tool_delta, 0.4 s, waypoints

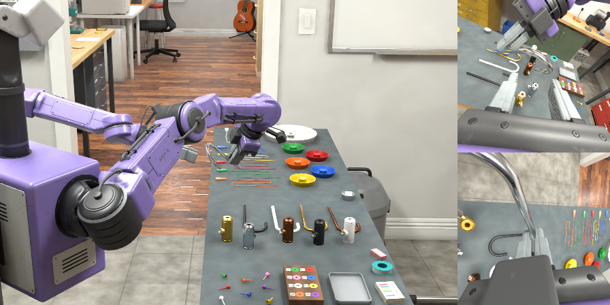R 23 602 1684, -35 81 47, -16 -55 82, 8. L -92 568 1606, 94 35 0, 7 -19 -98, 50. Camera 814, 0 33 94, 100 -1 0

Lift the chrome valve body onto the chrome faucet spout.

R493466440493514555492 L450551631542490489500
